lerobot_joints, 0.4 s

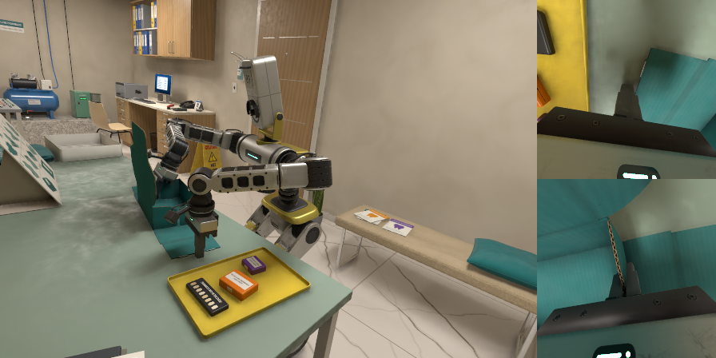R joints 100 36 -97 114 -110 81 -98, 476 -105 22, 46 -1 -89, -1 -100 0, 3. L joints 119 55 -123 95 -75 80 -147, 463 313 12, 0 0 -100, -1 -100 0, 0. Torso joints 229. Base. Camera 748 975 476, -57 -76 -31, -82 57 10
{"right_j1.pos": 100.5, "right_j2.pos": 35.7, "right_j3.pos": -97.0, "right_j4.pos": 114.1, "right_j5.pos": -109.6, "right_j6.pos": 80.9, "right_j7.pos": -98.4, "right_grip.pos": 2, "left_j1.pos": 119.0, "left_j2.pos": 55.2, "left_j3.pos": -122.7, "left_j4.pos": 95.2, "left_j5.pos": -74.6, "left_j6.pos": 80.4, "left_j7.pos": -146.8, "left_grip.pos": 0, "t1.pos": 228.8, "forward.pos": 0.0, "left.pos": 0.0, "turn_left.pos": 0.0}

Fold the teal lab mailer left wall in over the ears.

{"right_j1.pos": 100.1, "right_j2.pos": 35.8, "right_j3.pos": -97.4, "right_j4.pos": 114.5, "right_j5.pos": -110.6, "right_j6.pos": 80.5, "right_j7.pos": -98.1, "right_grip.pos": 1, "left_j1.pos": 119.3, "left_j2.pos": 54.1, "left_j3.pos": -122.0, "left_j4.pos": 95.9, "left_j5.pos": -74.0, "left_j6.pos": 80.8, "left_j7.pos": -145.5, "left_grip.pos": 0, "t1.pos": 228.3, "forward.pos": -0.1, "left.pos": 0.0, "turn_left.pos": 0.0}
